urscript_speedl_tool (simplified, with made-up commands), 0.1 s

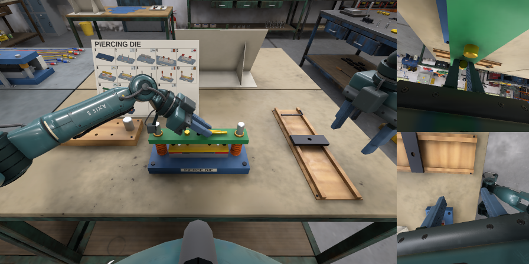R 331 268 277, 0 100 0, 27 0 -96, 68. L 25 354 387, 77 64 -1, 1 0 100, 15. Base. Head 0 43. Camera 479, 0 68 73, 100 0 0

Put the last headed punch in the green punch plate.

right: speedl(in_tool([0.000, 0.000, 0.000, 0.00, 0.00, 0.00]), a=5)
right: rq_move(98)
left: speedl(in_tool([0.000, 0.000, 0.000, 0.00, 0.00, 0.00]), a=5)
left: rq_move(254)
set_base([0.000, 0.000, 0.00])
set_head([0.00, 0.00])
